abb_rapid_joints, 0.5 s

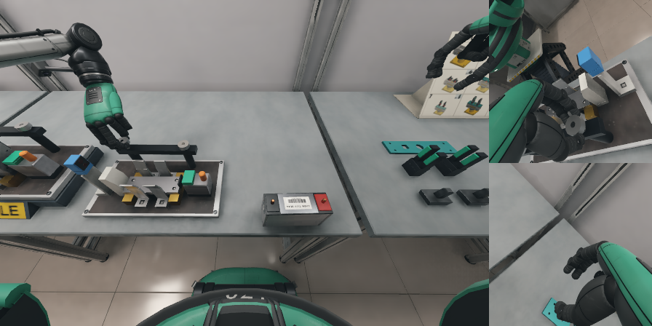R joints 146 84 -117 96 96 -75 2, 497 -439 273, -1 -1 -100, 98 18 -1, 42, tips 15 18 124, 24 76 126, 6 75 125, -10 40 66, -22 39 59. L joints 115 51 -117 74 131 -113 -146, 448 326 128, -4 -11 -99, 97 23 -6, 20, tips 15 -26 124, 25 -62 125, 5 -59 125, -10 -43 56, -22 -42 51. Torso joints 242. Base. Head 0 45. Camera 135 0 436, 62 0 -79, 0 -100 0
T_ROB_R: MoveAbsJ [146.4,83.7,-116.5,96.1,95.7,-75.1,2.2], vmax, fine, tool0;
T_ROB_R: g_MoveTo 42.0;
T_ROB_R: Set_thumb [14.9,18.4,124.0];
T_ROB_R: Set_index [24.1,75.5,125.5];
T_ROB_R: Set_middle [6.1,75.3,125.4];
T_ROB_R: Set_ring [-10.2,40.1,65.8];
T_ROB_R: Set_little [-21.7,39.4,59.4];
T_ROB_L: MoveAbsJ [115.4,51.5,-117.0,73.9,130.6,-112.9,-146.3], vmax, fine, tool0;
T_ROB_L: g_MoveTo 20.1;
T_ROB_L: Set_thumb [15.3,-25.5,124.2];
T_ROB_L: Set_index [24.5,-62.1,125.3];
T_ROB_L: Set_middle [5.3,-59.2,124.6];
T_ROB_L: Set_ring [-9.9,-42.9,56.2];
T_ROB_L: Set_little [-21.8,-41.6,51.1];
Set_torso [241.7];
Set_base [0.0,0.0,0.0];
Set_head [0.1,44.7];

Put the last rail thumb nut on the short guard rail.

T_ROB_R: MoveAbsJ [146.4,83.6,-116.5,96.2,95.7,-75.2,2.3], vmax, fine, tool0;
T_ROB_R: Set_thumb [15.1,18.0,124.0];
T_ROB_R: Set_index [24.1,76.4,125.5];
T_ROB_R: Set_middle [6.1,76.0,125.4];
T_ROB_R: Set_ring [-10.3,40.1,65.7];
T_ROB_R: Set_little [-21.2,39.4,58.9];
T_ROB_L: MoveAbsJ [114.4,51.6,-116.9,73.9,130.1,-112.2,-146.7], vmax, fine, tool0;
T_ROB_L: g_MoveTo 5.2;
T_ROB_L: Set_thumb [17.0,-43.1,119.3];
T_ROB_L: Set_index [22.6,-54.7,123.2];
T_ROB_L: Set_middle [5.3,-52.1,121.5];
T_ROB_L: Set_ring [-10.1,-42.7,56.0];
T_ROB_L: Set_little [-21.4,-41.6,51.2];
